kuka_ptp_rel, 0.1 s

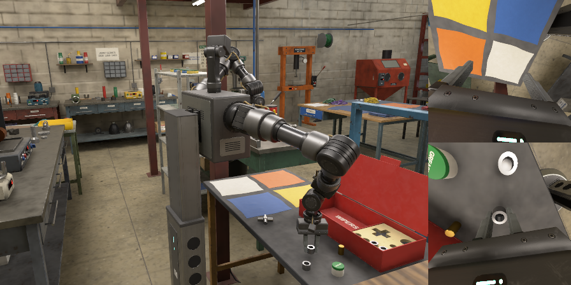R joints 66 75 -121 122 -43 -31 64, 246 -444 36, 0 0 -100, -88 48 0, 29. L joints 135 23 -146 130 -40 13 -91, 421 240 321, 0 0 -100, -100 6 0, 110. Torso joints 874. Base. Camera -575 -1353 773, 40 88 -25, 91 -42 -3

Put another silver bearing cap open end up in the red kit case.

R: PTP_REL {A1 1.12, A2 0.45, A3 0.47, A4 0.27, A5 -1.56, A6 0.76, A7 0.50}
R: GRIP(0.3)
